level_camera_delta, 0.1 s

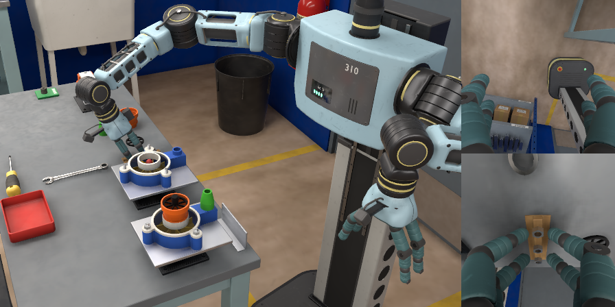R -247 805 1251, 36 91 19, -47 0 89, 21, tips 18 -19 131, 19 19 131, -19 19 131, -19 -19 131. L 280 636 691, 0 100 0, -64 0 77, 112, tips 19 66 131, 19 -66 131, -19 -66 131, -19 66 131. Base. Camera 1682, 2 54 84, 100 -3 0

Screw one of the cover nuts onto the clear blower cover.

R500500500500500500492t500505500i500494500m500495500r500505500 L500500500500500500500 B500500500
